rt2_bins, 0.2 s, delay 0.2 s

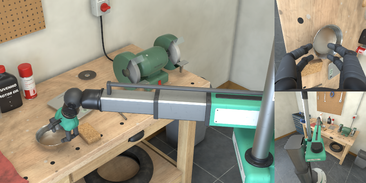R 193 883 966, 28 36 -89, 55 70 45, 39, tips 18 -28 146, 18 27 146, -18 28 146, -18 -28 146. Camera -957 498 1944, 83 6 -56, 5 -100 -2

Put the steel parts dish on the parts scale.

0 128 128 112 128 128 128 175 128 128 128 128 128 128 128 128 128 128 128 128
